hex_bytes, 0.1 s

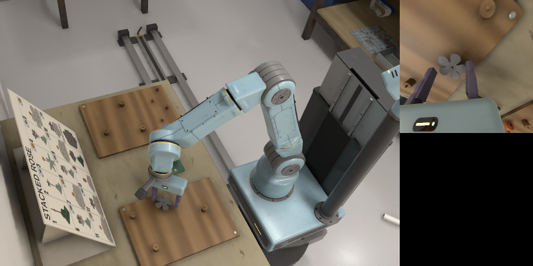R 1 1140 634, -7 96 -26, -95 1 31, 59. Camera 1166, 9 79 61, 99 -11 0

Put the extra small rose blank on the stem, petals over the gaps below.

80080080080080080063A
